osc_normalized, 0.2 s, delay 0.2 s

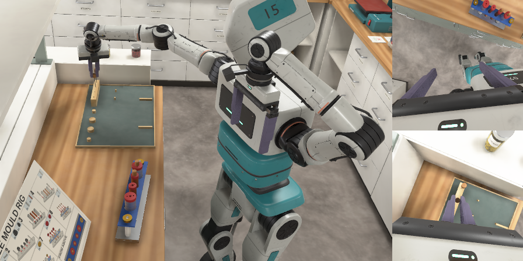R 375 -800 120, -6 -31 -95, -98 18 0, 14. L 252 215 455, 0 0 -100, 0 -100 0, 128. Base. Camera 870 970 1169, -41 -69 -60, -88 47 7

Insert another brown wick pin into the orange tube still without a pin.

[0.004, 0.003, 0.125, 0.000, 0.000, 0.000, 0.99, 0.000, 0.000, 0.000, 0.000, 0.000, 0.000, -1.00, 0.000, 0.000, 0.000]
